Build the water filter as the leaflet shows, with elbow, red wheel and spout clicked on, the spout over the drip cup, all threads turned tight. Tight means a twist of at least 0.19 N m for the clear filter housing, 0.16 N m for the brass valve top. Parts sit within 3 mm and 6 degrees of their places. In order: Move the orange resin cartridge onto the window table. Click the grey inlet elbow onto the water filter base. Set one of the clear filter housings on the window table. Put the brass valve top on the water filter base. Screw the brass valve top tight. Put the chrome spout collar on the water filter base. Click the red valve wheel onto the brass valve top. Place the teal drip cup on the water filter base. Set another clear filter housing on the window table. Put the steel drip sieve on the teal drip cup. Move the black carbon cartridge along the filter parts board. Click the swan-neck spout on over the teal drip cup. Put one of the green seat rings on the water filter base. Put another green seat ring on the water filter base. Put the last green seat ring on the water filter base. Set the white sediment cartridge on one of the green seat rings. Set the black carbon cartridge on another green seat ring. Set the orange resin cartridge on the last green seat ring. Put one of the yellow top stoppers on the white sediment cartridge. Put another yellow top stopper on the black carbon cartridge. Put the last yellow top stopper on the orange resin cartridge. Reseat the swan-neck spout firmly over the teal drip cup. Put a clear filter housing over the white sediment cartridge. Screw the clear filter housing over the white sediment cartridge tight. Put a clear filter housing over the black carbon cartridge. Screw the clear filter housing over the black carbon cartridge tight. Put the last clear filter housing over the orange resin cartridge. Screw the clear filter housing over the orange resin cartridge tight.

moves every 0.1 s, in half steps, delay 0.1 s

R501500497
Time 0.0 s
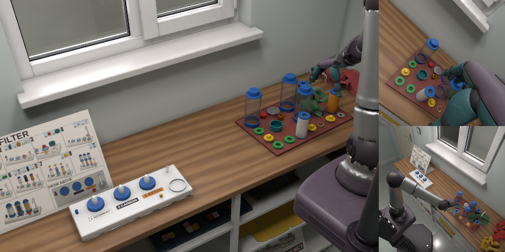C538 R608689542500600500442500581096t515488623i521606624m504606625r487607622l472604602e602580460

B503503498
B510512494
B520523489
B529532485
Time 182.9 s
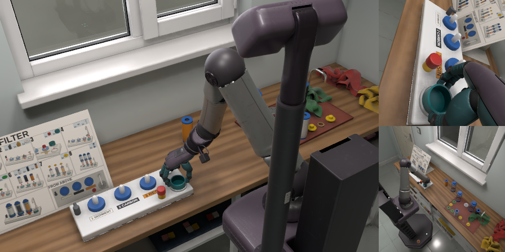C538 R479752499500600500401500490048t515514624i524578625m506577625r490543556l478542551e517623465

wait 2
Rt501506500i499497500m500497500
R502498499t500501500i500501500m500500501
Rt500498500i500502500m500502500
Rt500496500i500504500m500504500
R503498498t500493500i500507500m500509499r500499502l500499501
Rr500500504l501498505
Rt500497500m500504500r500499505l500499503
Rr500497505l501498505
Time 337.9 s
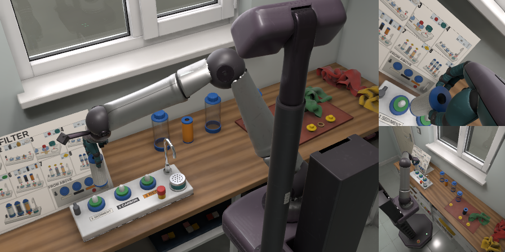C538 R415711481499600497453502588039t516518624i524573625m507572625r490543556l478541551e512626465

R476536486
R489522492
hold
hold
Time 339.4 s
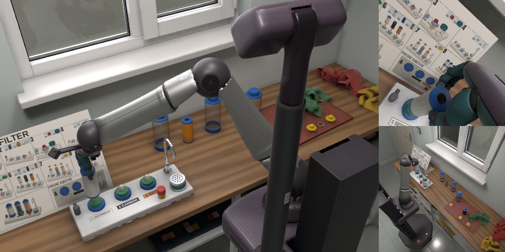C538 R411718479500600498453502588039t516518624i524573625m507572625r490543556l478541551e508629464

R501538497
R502536499
R503530498
R503520498
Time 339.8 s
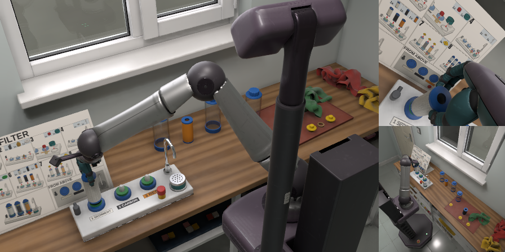C538 R411726479500600498453502588039t516518624i524573625m507572625r490543556l478541551e505632464

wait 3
Rt500506499i500497499m500497499
R503498501t500501500i500499500m500499500
Rt500498500i500502500m500502500
Rt500496500i500505500m500504500
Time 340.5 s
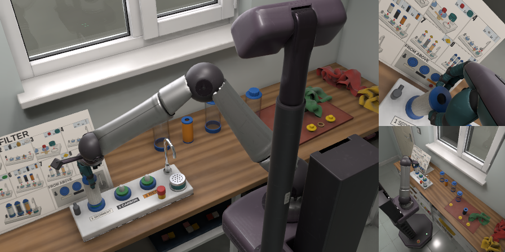C538 R411727479500600498453502588041t515517624i524573625m507573625r490543556l478541551e504632464

Rt500493500i500510500m500510500r500499502l500499501
Ri500508500r500500504l501497503
Rt500497500r500499504l501498505
Rm500501500r500498506l500499503
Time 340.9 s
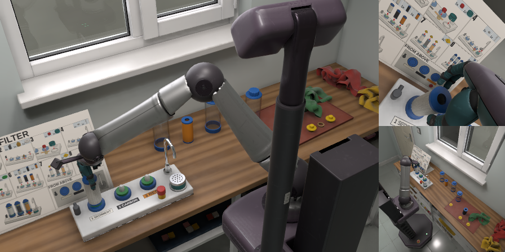C538 R411727479500600498453502588056t515510624i524582625m507582625r490542559l478539553e504632464

R503486498i500501500m500501500r500498505l500500502
R503468498r500499504l500501503
R508444502
R516428507r500500502l500500503
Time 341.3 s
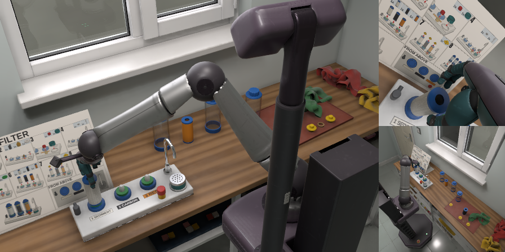C538 R411724479500600498453502588057t515510624i524583625m507583625r490540564l478539557e505631464

R536424519
R559434531
R584450547l501500501e577454510
R601462558e589452508
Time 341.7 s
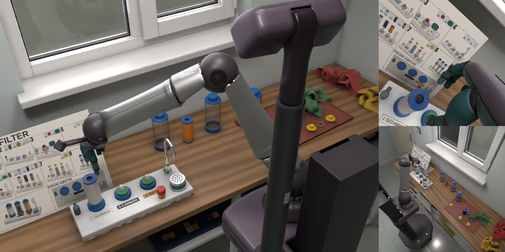C538 R419711484500600498453502588057t515511624i524583625m507583625r490540566l478539559e517623464

R611468564e594454500
R617472565e595456490
R619472566
R619474566
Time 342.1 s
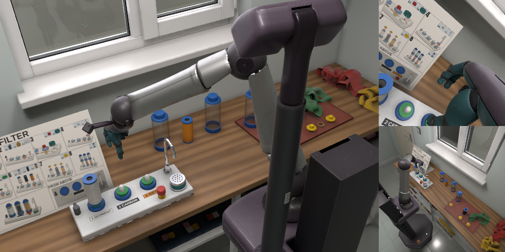C538 R436707494500600498453502588057t515511624i524583625m507583625r490540566l479539560e529617464

R618474567
R618474567
R619478569
R620484568
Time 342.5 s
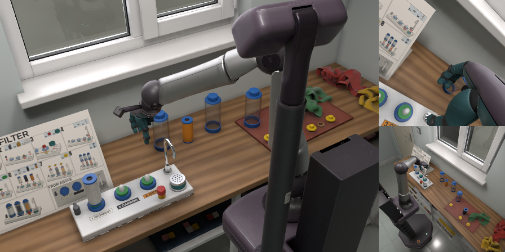C538 R456703506500600498453502588057t515511624i524583625m507583625r490540566l479539560e545611459

R620490568502500499500
R620496568
R619500569
R619506569
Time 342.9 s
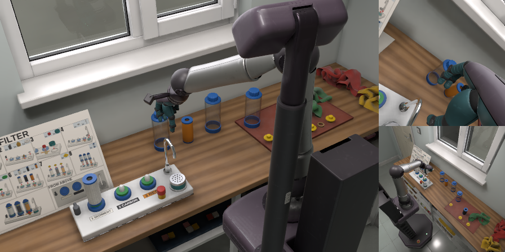C538 R476702518500600498453502588057t515511624i524583625m507583625r490540566l479539560e555609451

R619508569
R620510568
R621510570
R620512568
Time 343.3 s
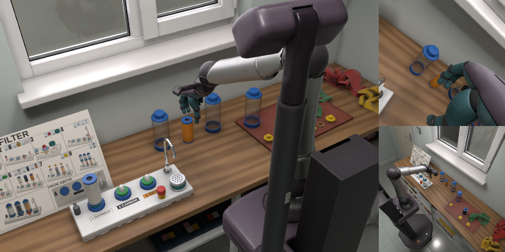C538 R496703530500600498453502588057t515511624i524583625m507583625r490540566l479539560e559609447

R620512568
R620512568
R620510568
R619510569503500501500
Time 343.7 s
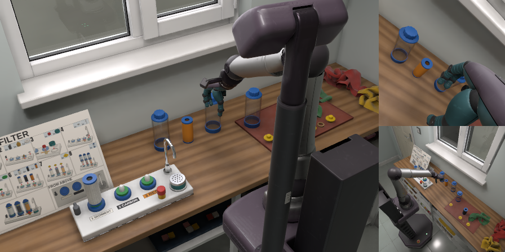C538 R516705542500600498453502588057t515511624i524583625m507583625r490540566l479539560e559609449

R619512569
R619512569
R620512568
R620512568
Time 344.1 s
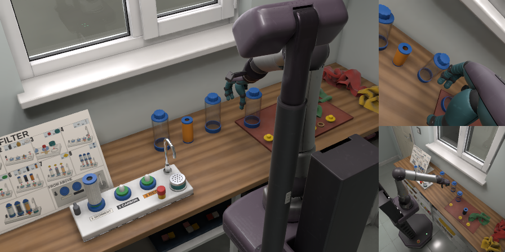C538 R536707554500600499453501588057t515511624i524583625m507583625r490540566l479539560e561609456

R619512566
R618512567e548522565
R618512567
R618512567
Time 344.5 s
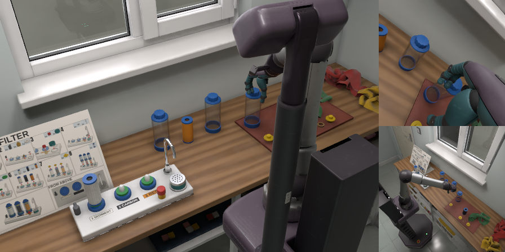C538 R556710566500600499453501588057t515511624i524583625m507583625r490540566l479539560e567612467

R619514566
R619514566
R619514566
R617514565
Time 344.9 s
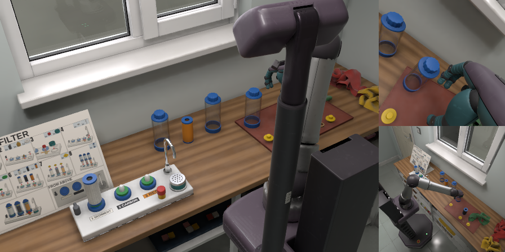C538 R576712579500600499453501588057t515511624i524583625m507583625r490540566l479539560e576618479

R613518563
R608520561502500499500
R594528553
R574536541
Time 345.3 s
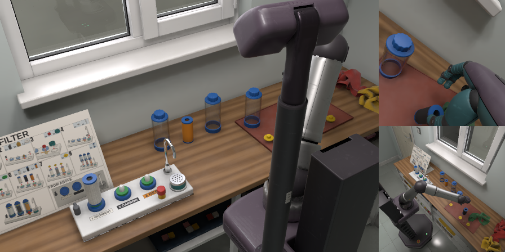C538 R596715590500600499453501588057t515511624i524583625m507583625r490540566l479539560e586627490

R550542527
R530540513
R515530506
hold
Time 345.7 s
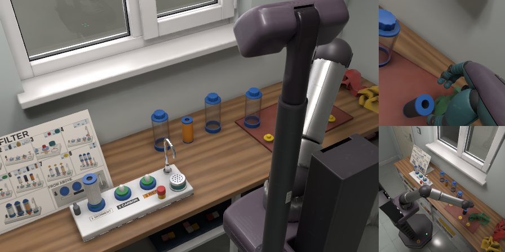C538 R604722595500600499453501588057t515511624i524583625m507583625r490540566l479539560e592635497

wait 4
R498498497
R495498496
hold
hold
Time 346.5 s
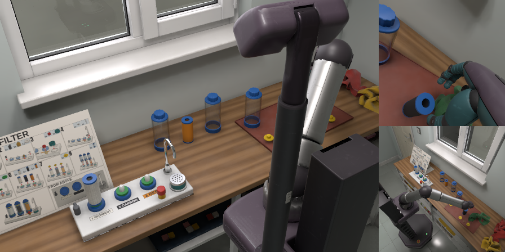C538 R605724595500600499453500588057t515511624i524583625m507583625r490540566l479539560e593636498

hold
hold
R497510495
R497524495503500501500
R499540494
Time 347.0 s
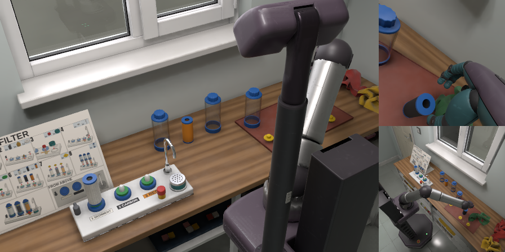C538 R604724595500600500453500588057t515511624i524583625m507583625r490540566l479539560e593636497

R500550496
R500554496
R499552498
R499540498
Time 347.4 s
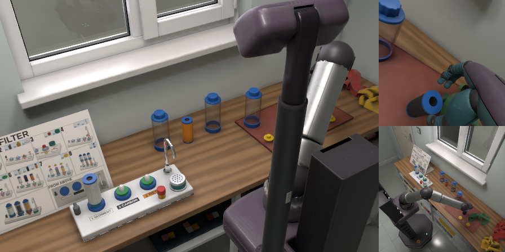C538 R604732595500600500453499588057t515511624i524583625m507583625r490540566l479539560e595639499

R501530497
R500516496
hold
hold
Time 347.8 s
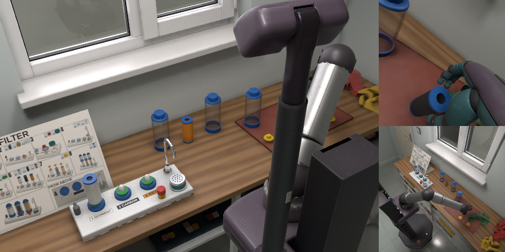C538 R604739595500600500453499588057t515511624i524583625m507583625r490540566l479539560e597641500

hold
R499498498t500505500i500495500m500495500
hold
Rt500505500i500495500m500495500
